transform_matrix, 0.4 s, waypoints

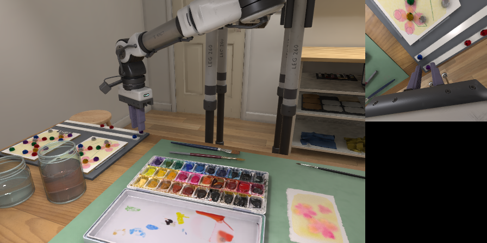R 511 -305 42, -1 0 -100, -48 -88 0, 24. Base. Camera 1180 48 350, -88 -28 -37, -29 96 -3
matrix: 0.876 -0.482 -0.005 0.511 -0.482 -0.876 0.000 -0.305 -0.004 0.003 -1.000 0.042; gripper: 0.024
base: 0.000 0.000 0.000

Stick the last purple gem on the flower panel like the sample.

matrix: 0.876 -0.482 -0.010 0.500 -0.482 -0.876 0.001 -0.302 -0.009 0.004 -1.000 0.037
